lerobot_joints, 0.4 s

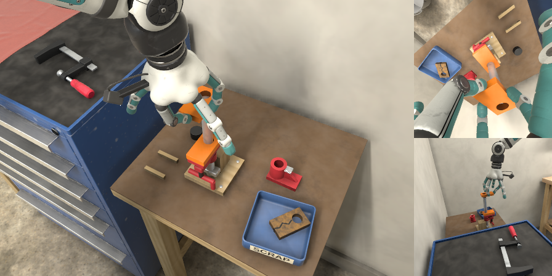R joints 5 15 109 4 46 -25, 588 -30 1051, 17 4 -98, 94 30 18, 48, tips 0 -4 144, 102 -33 137, 28 37 148, -28 36 149, -102 -33 137. Torso joints 693. Base. Camera 338 -395 1504, 40 51 -76, 74 -67 -5
{"j1.pos": 4.8, "j2.pos": 14.7, "j3.pos": 109.1, "j4.pos": 4.2, "j5.pos": 46.5, "j6.pos": -25.2, "grip.pos": 30, "thumb_x.pos": 0.0, "thumb_y.pos": -3.8, "thumb_z.pos": 143.9, "index_x.pos": 102.4, "index_y.pos": -33.1, "index_z.pos": 136.8, "middle_x.pos": 28.1, "middle_y.pos": 36.8, "middle_z.pos": 148.1, "ring_x.pos": -27.8, "ring_y.pos": 36.0, "ring_z.pos": 148.6, "little_x.pos": -102.1, "little_y.pos": -33.4, "little_z.pos": 136.8, "t1.pos": 692.8, "forward.pos": 0.0, "left.pos": 0.0, "turn_left.pos": 0.0}

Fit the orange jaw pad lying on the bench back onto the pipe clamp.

{"j1.pos": 4.8, "j2.pos": 15.1, "j3.pos": 109.4, "j4.pos": 4.3, "j5.pos": 45.7, "j6.pos": -25.2, "grip.pos": 21, "thumb_x.pos": 0.0, "thumb_y.pos": 1.2, "thumb_z.pos": 141.7, "index_x.pos": 102.2, "index_y.pos": -33.0, "index_z.pos": 137.0, "middle_x.pos": 21.1, "middle_y.pos": 31.6, "middle_z.pos": 146.4, "ring_x.pos": -20.8, "ring_y.pos": 30.7, "ring_z.pos": 146.9, "little_x.pos": -102.5, "little_y.pos": -33.1, "little_z.pos": 136.3, "t1.pos": 692.8, "forward.pos": 0.0, "left.pos": -0.1, "turn_left.pos": 0.0}
